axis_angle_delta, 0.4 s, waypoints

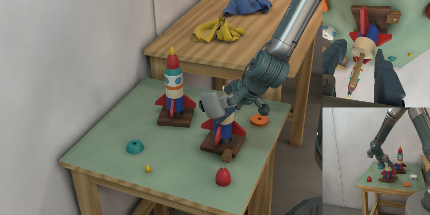R 435 320 122, 56 -21 -80, 35 94 0, 70. Base. Camera 151 1320 823, 36 -77 -54, -92 -38 -7

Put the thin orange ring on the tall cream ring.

position: -4.3 -1.7 4.7; rotation: 0.25 0.63 0.74 11.0
base: 0.0 0.0 0.0
